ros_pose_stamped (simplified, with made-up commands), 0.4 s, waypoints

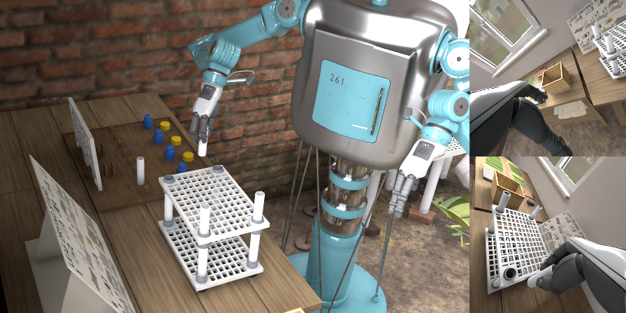R 418 -263 271, -2 -4 -100, 99 14 -2, 13, tips 15 31 124, 21 58 126, 4 61 125. L 387 272 310, 0 0 -100, -100 0 0, 96, tips 15 12 123, 21 -106 124, 4 -106 125. Base. Camera 1481 524 1037, -71 -46 -53, -58 81 7
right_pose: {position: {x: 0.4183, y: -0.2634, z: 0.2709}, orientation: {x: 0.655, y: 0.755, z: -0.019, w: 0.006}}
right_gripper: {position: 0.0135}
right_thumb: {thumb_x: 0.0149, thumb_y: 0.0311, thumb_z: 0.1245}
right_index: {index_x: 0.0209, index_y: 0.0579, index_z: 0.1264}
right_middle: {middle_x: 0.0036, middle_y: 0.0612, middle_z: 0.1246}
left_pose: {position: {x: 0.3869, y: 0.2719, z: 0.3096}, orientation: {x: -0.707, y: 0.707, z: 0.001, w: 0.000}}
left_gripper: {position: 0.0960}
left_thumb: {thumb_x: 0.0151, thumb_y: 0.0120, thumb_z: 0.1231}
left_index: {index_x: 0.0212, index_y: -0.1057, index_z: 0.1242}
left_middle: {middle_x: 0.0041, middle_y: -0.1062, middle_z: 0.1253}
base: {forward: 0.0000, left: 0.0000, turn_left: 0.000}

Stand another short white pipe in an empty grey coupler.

right_pose: {position: {x: 0.4072, y: -0.2192, z: 0.2521}, orientation: {x: 0.622, y: 0.783, z: -0.018, w: 0.007}}
right_gripper: {position: 0.0000}
right_thumb: {thumb_x: 0.0159, thumb_y: 0.0403, thumb_z: 0.1220}
right_index: {index_x: 0.0204, index_y: 0.0505, index_z: 0.1240}
right_middle: {middle_x: 0.0038, middle_y: 0.0590, middle_z: 0.1236}
left_pose: {position: {x: 0.3868, y: 0.2719, z: 0.3096}, orientation: {x: -0.707, y: 0.707, z: 0.000, w: 0.000}}
base: {forward: 0.0000, left: -0.0001, turn_left: 0.000}
